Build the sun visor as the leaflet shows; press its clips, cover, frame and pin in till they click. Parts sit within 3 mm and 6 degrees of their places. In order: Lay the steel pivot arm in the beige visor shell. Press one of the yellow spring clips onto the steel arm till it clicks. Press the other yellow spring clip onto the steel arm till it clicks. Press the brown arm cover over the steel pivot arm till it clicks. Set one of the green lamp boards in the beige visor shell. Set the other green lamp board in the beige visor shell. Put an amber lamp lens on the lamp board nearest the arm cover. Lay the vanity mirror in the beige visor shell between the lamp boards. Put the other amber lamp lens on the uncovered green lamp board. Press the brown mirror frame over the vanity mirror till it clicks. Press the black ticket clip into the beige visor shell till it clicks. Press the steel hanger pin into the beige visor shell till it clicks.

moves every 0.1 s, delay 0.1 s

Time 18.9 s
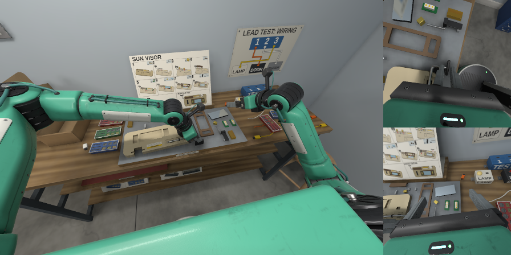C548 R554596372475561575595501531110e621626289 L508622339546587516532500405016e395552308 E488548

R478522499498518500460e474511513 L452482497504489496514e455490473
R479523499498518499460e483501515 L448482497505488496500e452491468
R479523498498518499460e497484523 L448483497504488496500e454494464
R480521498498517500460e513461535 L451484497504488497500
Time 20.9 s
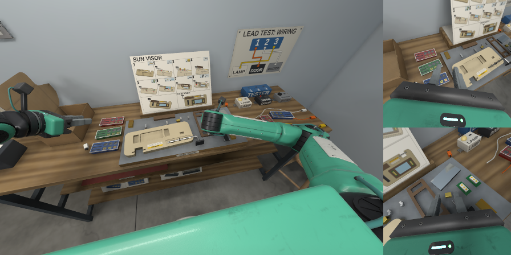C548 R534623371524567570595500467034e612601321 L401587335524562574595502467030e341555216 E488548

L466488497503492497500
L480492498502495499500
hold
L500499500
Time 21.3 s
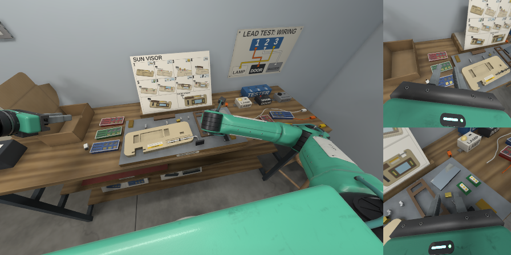C548 R534623372524567570595500467034e612601321 L388583334519559579597500477030e342558206 E488548

hold
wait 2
L502499499
R502499499 L504499499
R503499499
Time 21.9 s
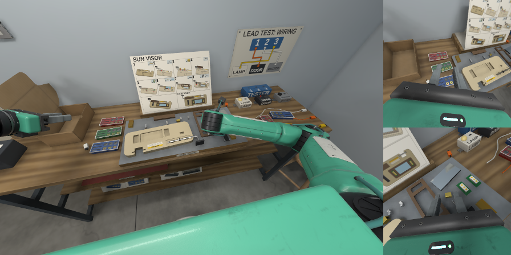C548 R534623371524567570595500467034e612601321 L388583334518559579597500477030e342558206 E488548

L502498500
hold
hold
R504505507500500501500e505491502
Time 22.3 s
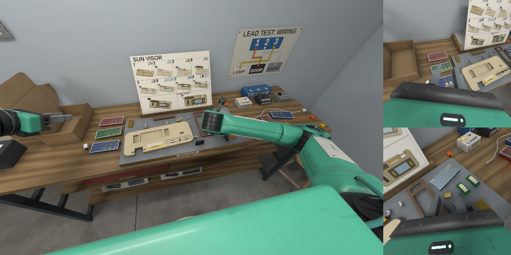C548 R535623371524567570595500467034e613601321 L389583335518559579597500477030e342557206 E488548

R507511514e509486502
R507514513501500501500e508485502
R504515508e505487503
R502510503500499501500e503490503
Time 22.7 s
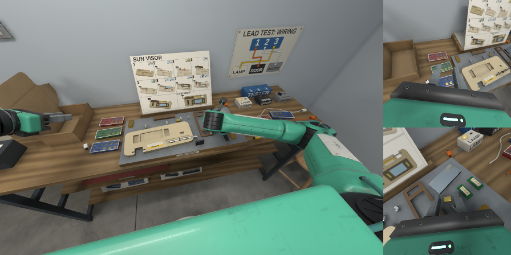C548 R537628376524566571595501467034e616595322 L389583335518559579597500477030e341557206 E488548

R501505500e500492503
Re500492503
R501500499
hold
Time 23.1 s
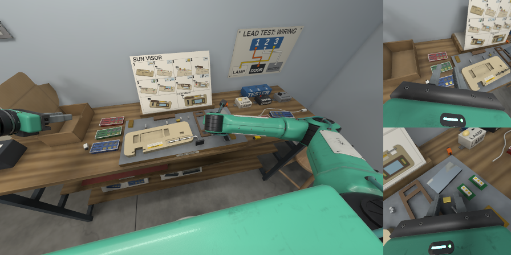C548 R537630377523567571595501468034e616592323 L389583335518559579597500477030e342557206 E488548

Re499497502
R501499499500500500466
hold
hold
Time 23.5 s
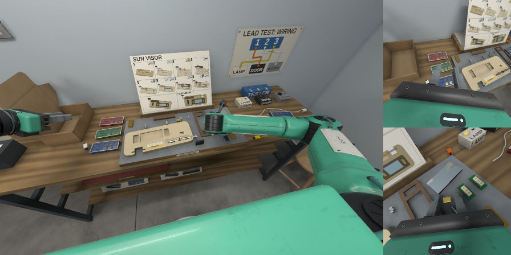C548 R537630377523567571595501468020e616591323 L389583335518559579597500477030e342557206 E488548

hold
R501497500
R501493500e499493503
R500488499e499487505
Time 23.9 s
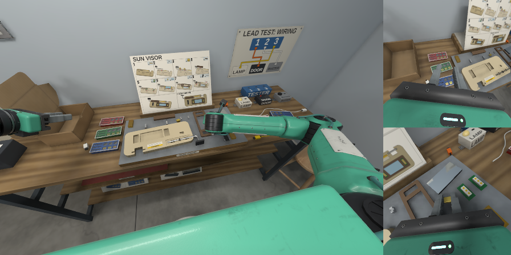C548 R537629377523567571595501468019e616589324 L389583335518559579597500477030e342557206 E488548

R500485498e499485506
R493486494500497500500e498488506
R482485488500492500500
R470488480500487500500
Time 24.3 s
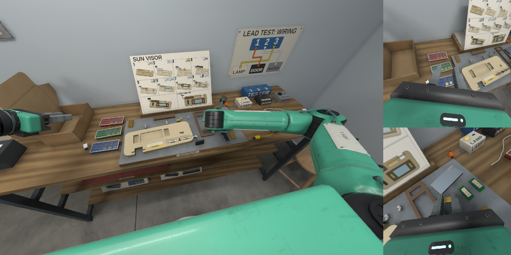C548 R533623374519567572596501473019e615585326 L389583335518559579597500477030e341557206 E488548

R462494473500483500500
R456498470500481500500
R455499469500481500500e479503511
R455499468500480500500
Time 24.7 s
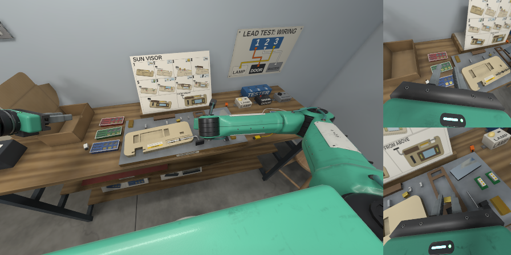C548 R515622362500567575600501499019e608586330 L389583335518559579597500477030e342557206 E488548

R456499468499480500500
R461499472499483500500
R469499478500487501500
R481501485500491501500e489500504
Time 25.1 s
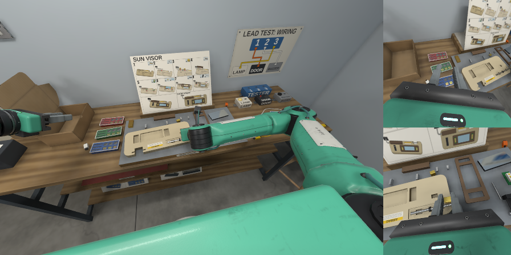C548 R498621351482567572597500524019e598588334 L389583335518559579597500477030e342557206 E488548

R493503493 L502499499
R499503498
R501504499
hold
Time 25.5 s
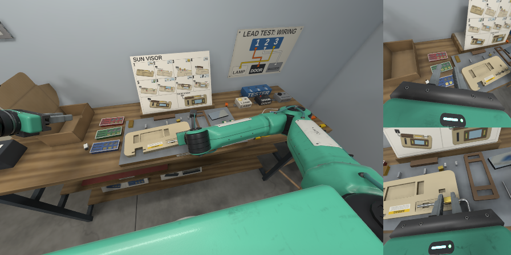C548 R496623349479567571596501528019e597589334 L389583335518559579597500477030e342557206 E488548

R501501499
hold
hold
R502499500
hold
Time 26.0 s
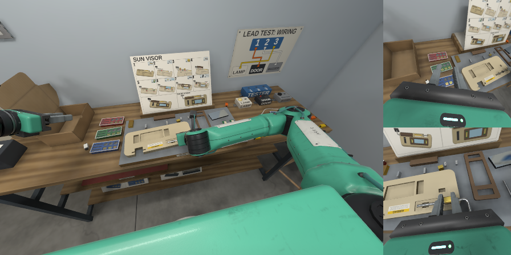C548 R496624349479567571596501528019e597589334 L389583335518559579597500477030e342557206 E488548

hold
hold
R500500499501499500500
R500502500
R500503500
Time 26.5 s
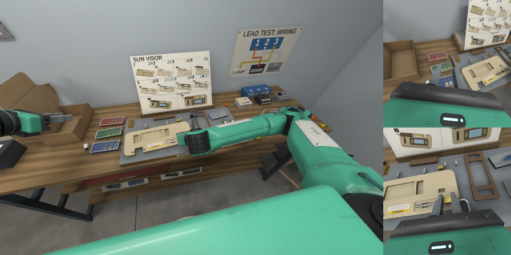C548 R496624349479567571596500528019e597589334 L389583335518559579597500477030e342557206 E488548

R501504500
R501504499
R501505499
R501505499
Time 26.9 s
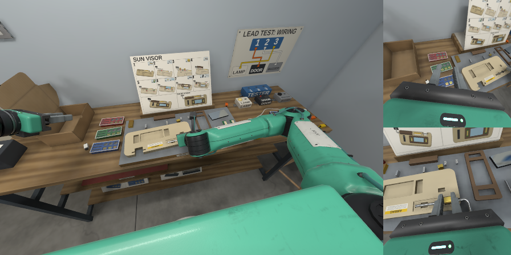C548 R496626349478566572596500528019e597590333 L389583335518559579597500477030e342557206 E488548

R501506499500500500510
R501503499500500500506
hold
R501499499
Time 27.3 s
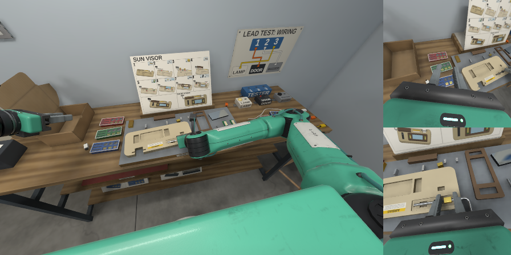C548 R496628349479567572596500528025e597591333 L389583335518559579597500477030e342557206 E488548

R501498499
R501494500
R501491500
R501494499
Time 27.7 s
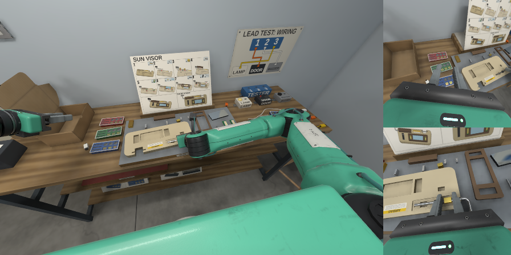C548 R496626349479566572596500528025e597590333 L389583335518559579597500477030e342557206 E488548

R501499498
hold
hold
R501500499500500500475
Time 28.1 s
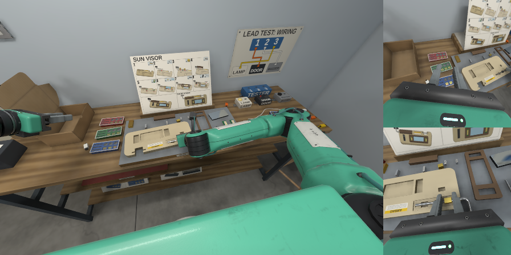C548 R496626349479567572596500528025e597590333 L389583335518559579597500477030e342557206 E488548

hold
hold
hold
hold
R501503500
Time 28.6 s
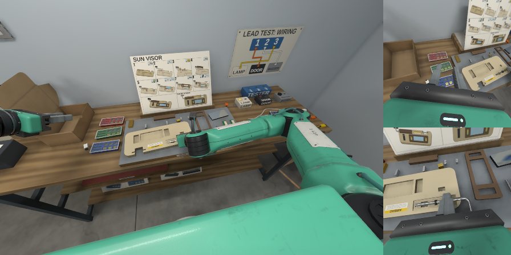C548 R496626349479567571596500528000e597590333 L389583335518559579597500477030e342557206 E488548

R501507499
R501510499
R502512499
R502512500499500500500
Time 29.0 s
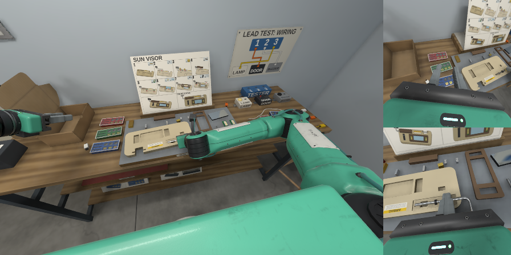C548 R495627350478565573596501529000e597592334 L389583335518559579597500477030e342558207 E488548

hold
hold
hold
R503506499
